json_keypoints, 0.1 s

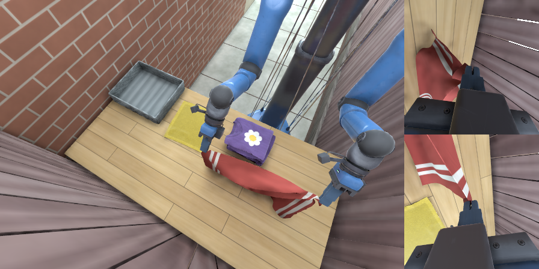R 612 -220 288, 53 1 -85, 85 1 53, 2. L 590 214 328, 68 0 -74, 74 1 68, 2. Base. Camera 828 -82 977, -34 -23 -91, -50 86 -3
{"right": {"points": [548.3, -221.2, 389.0, 603.0, -220.2, 281.7, 621.6, -220.0, 293.4]}, "left": {"points": [508.6, 213.8, 416.6, 597.9, 214.1, 335.8, 582.0, 213.9, 321.0]}, "base": [0.0, 0.0, 0.000]}

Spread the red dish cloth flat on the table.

{"right": {"points": [553.3, -220.9, 383.6, 606.9, -220.1, 275.4, 628.2, -219.8, 289.0]}, "left": {"points": [519.7, 214.2, 411.1, 609.0, 214.5, 330.0, 591.6, 214.3, 314.3]}, "base": [0.1, 0.2, 0.000]}
